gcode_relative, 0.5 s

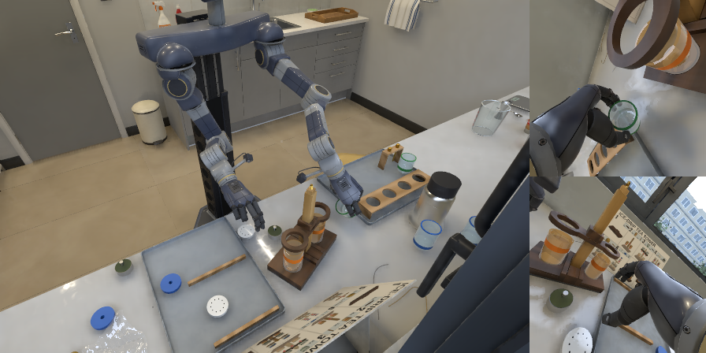R 543 -279 119, 41 -5 -91, 90 -11 42, 78, tips 15 0 125, 24 93 125, 7 93 125, -9 40 66, -21 39 59. L 680 27 86, 0 46 -89, -95 27 15, 49, tips 15 -13 124, 24 -80 126, 7 -76 125, -9 -40 59, -21 -41 53. Base. Camera 1023 -638 800, -58 50 -64, 66 75 -1

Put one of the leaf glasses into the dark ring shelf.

T1 G91 G1 X-0.1 Y0.5 Z0.2 A0.0 B0.0 C0.0 S77.7
T2 G91 G1 X-52.4 Y38.4 Z98.9 A-20.8 B0.2 C10.6 S34.5
T2 M100 (ring) -0.6 -2.7 -2.0
T2 M100 (little) -0.2 -0.8 -2.0
